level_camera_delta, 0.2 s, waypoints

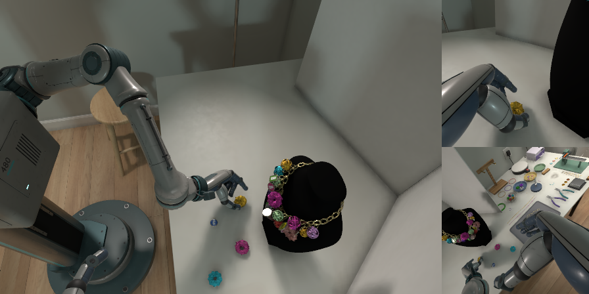R -125 413 39, 34 62 71, 64 40 -66, 93, tips 15 -10 122, 21 103 119, 4 105 123, -13 105 119, -28 101 98. L 61 723 307, 64 72 -28, -38 -2 -93, 26, tips 15 -16 122, 15 -79 123, 6 -36 87, -9 -31 78, -18 -32 70. Camera 764, 1 84 55, 100 -1 0

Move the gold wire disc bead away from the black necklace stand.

R500500500 L499507499500479500499t500499500i500500500m500500499r501500500l501500500
